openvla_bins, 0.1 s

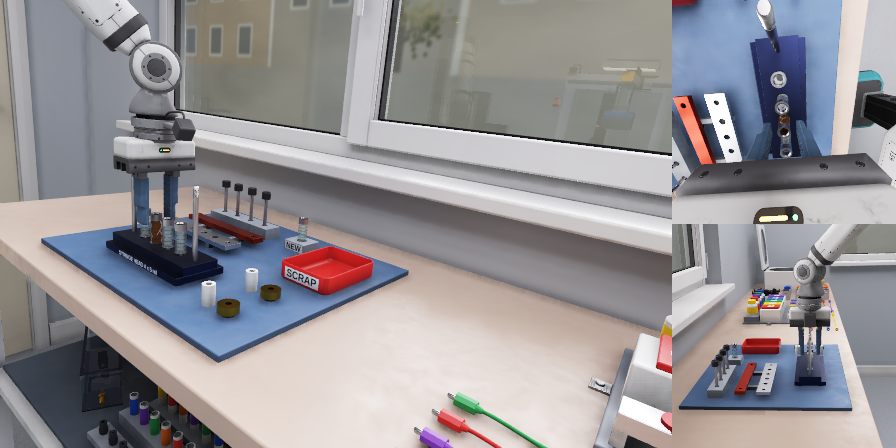R -289 -15 709, -10 96 26, -62 14 -77, 34. Base. Camera 284, 10 -96 -26

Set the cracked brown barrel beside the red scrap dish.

128 128 128 128 128 128 33 128 128 128
